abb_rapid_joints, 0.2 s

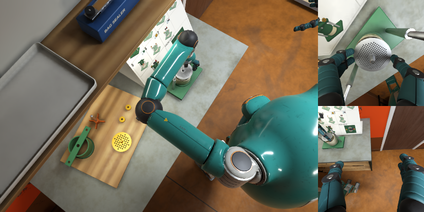R joints 4 73 68 136 103 -98 110, 320 -375 313, 66 25 -71, 35 -94 0, 126, tips 0 -75 146, 12 74 147, -12 74 147. L joints 95 45 -68 94 -90 93 -51, 489 77 100, -1 0 -100, -50 -87 0, 84, tips 0 55 146, 12 -46 147, -12 -47 146. Torso joints 456. Base. Camera 159 435 1048, 25 -17 -95, -58 -81 -1
T_ROB_R: MoveAbsJ [4.1,73.1,67.7,136.2,103.4,-98.2,110.2], vmax, fine, tool0;
T_ROB_R: g_MoveTo 126.1;
T_ROB_R: Set_thumb [0.0,-74.9,145.6];
T_ROB_R: Set_index [11.5,73.7,146.7];
T_ROB_R: Set_middle [-11.5,73.7,146.7];
T_ROB_L: MoveAbsJ [95.4,44.8,-68.3,93.9,-90.4,92.6,-50.8], vmax, fine, tool0;
T_ROB_L: g_MoveTo 84.4;
T_ROB_L: Set_thumb [0.0,55.0,145.6];
T_ROB_L: Set_index [11.5,-46.4,146.5];
T_ROB_L: Set_middle [-11.5,-46.7,146.4];
Set_torso [456.2];
Set_base [0.0,0.0,0.0];

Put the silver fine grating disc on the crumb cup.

T_ROB_R: Set_index [11.5,73.6,146.8];
T_ROB_R: Set_middle [-11.5,73.6,146.8];
T_ROB_L: MoveAbsJ [94.6,44.6,-68.7,93.9,-91.2,91.8,-50.8], vmax, fine, tool0;
T_ROB_L: g_MoveTo 69.6;
T_ROB_L: Set_thumb [0.0,50.0,145.6];
T_ROB_L: Set_index [11.5,-42.4,146.5];
T_ROB_L: Set_middle [-11.5,-41.9,146.5];
Set_base [0.0,0.1,0.0];
